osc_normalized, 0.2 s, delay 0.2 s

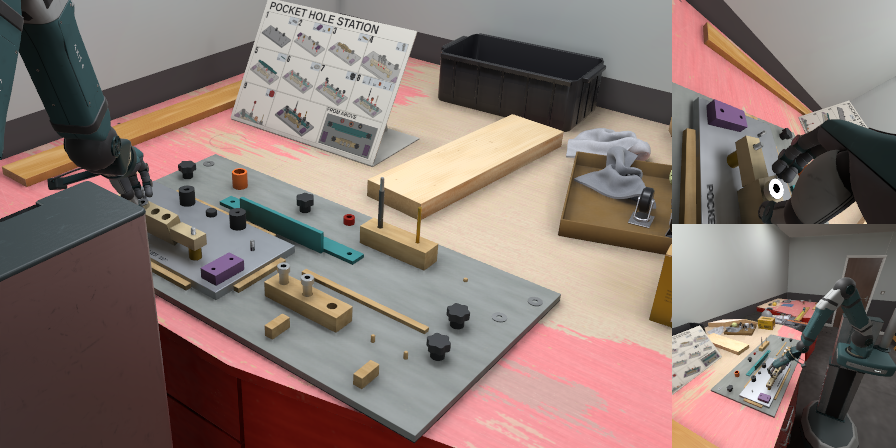R 335 -452 104, -1 -30 -95, 67 -71 21, 31, tips 15 24 124, 24 70 125, 6 70 125. Base. Camera -711 292 779, 55 -67 -50, -77 -64 1

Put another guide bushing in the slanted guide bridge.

[-0.158, -0.019, 0.052, 0.057, -0.034, -0.131, 0.30, 0.000, 0.000, 0.000, 0.000, 0.000, 0.000, 0.000, 0.000, 0.000, 0.000, 0.000, 0.000]
